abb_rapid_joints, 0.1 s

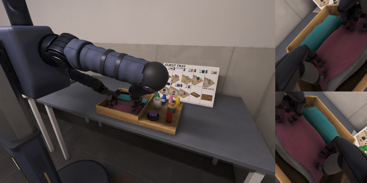R joints 36 79 -79 118 31 -25 45, 397 -298 36, -1 6 -100, 91 41 1, 5, tips 15 32 124, 16 61 125, 6 43 72, -10 41 64, -22 40 58. L joints 51 3 -98 100 13 -82 89, 386 -136 36, 0 -6 -100, -96 26 -2, 7, tips 16 -31 124, 16 -61 125, 6 -43 73, -10 -41 65, -22 -39 58. Torso joints 760. Base. Camera -246 -693 534, 79 44 -43, 48 -88 -2
T_ROB_R: MoveAbsJ [35.7,79.1,-78.6,118.4,30.7,-25.3,45.4], vmax, fine, tool0;
T_ROB_R: g_MoveTo 4.8;
T_ROB_R: Set_thumb [15.4,32.3,123.9];
T_ROB_R: Set_index [15.7,60.9,124.9];
T_ROB_R: Set_middle [6.4,43.3,72.0];
T_ROB_R: Set_ring [-9.6,40.8,64.0];
T_ROB_R: Set_little [-21.6,39.7,58.2];
T_ROB_L: MoveAbsJ [51.4,3.4,-97.8,99.6,12.6,-82.3,88.9], vmax, fine, tool0;
T_ROB_L: g_MoveTo 6.5;
T_ROB_L: Set_thumb [15.5,-30.8,124.2];
T_ROB_L: Set_index [15.9,-61.3,124.8];
T_ROB_L: Set_middle [5.9,-43.4,72.7];
T_ROB_L: Set_ring [-9.6,-40.6,64.7];
T_ROB_L: Set_little [-21.6,-39.3,58.3];
Set_torso [760.0];
Set_base [0.0,0.0,0.0];

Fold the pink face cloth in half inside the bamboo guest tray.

T_ROB_R: MoveAbsJ [36.4,78.5,-78.6,117.8,31.9,-25.7,44.4], vmax, fine, tool0;
T_ROB_R: g_MoveTo 22.5;
T_ROB_R: Set_thumb [14.4,18.3,124.9];
T_ROB_R: Set_index [14.7,74.9,125.9];
T_ROB_R: Set_middle [6.4,43.6,73.1];
T_ROB_R: Set_ring [-9.6,40.8,65.8];
T_ROB_R: Set_little [-21.4,39.8,58.4];
T_ROB_L: MoveAbsJ [51.7,3.4,-97.4,98.5,13.0,-81.3,88.2], vmax, fine, tool0;
T_ROB_L: g_MoveTo 22.4;
T_ROB_L: Set_thumb [14.5,-18.8,124.2];
T_ROB_L: Set_index [14.9,-74.3,124.8];
T_ROB_L: Set_middle [5.9,-43.4,74.7];
T_ROB_L: Set_ring [-9.6,-40.6,64.9];
T_ROB_L: Set_little [-20.6,-39.3,59.3];
